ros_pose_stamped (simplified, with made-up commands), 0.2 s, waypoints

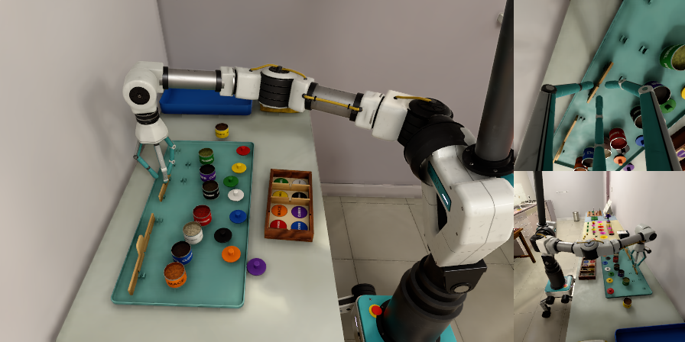R 789 -252 60, 0 0 -100, -100 1 0, 27, tips 0 -20 199, 17 10 200, -17 10 200. Base. Camera 482 488 753, 2 -74 -67, -100 -3 0
pose: {position: {x: 0.7891, y: -0.2517, z: 0.0597}, orientation: {x: 0.703, y: -0.711, z: -0.002, w: 0.001}}
gripper: {position: 0.0274}
thumb: {thumb_x: 0.0000, thumb_y: -0.0204, thumb_z: 0.1992}
index: {index_x: 0.0172, index_y: 0.0098, index_z: 0.1996}
middle: {middle_x: -0.0174, middle_y: 0.0099, middle_z: 0.1996}
base: {forward: 0.0000, left: 0.0000, turn_left: 0.000}

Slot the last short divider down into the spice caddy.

pose: {position: {x: 0.7884, y: -0.2517, z: 0.0194}, orientation: {x: 0.704, y: -0.710, z: -0.004, w: 0.002}}
gripper: {position: 0.0270}
index: {index_x: 0.0176, index_y: 0.0105, index_z: 0.1997}
middle: {middle_x: -0.0170, middle_y: 0.0105, middle_z: 0.1996}
base: {forward: -0.0001, left: -0.0001, turn_left: 0.000}
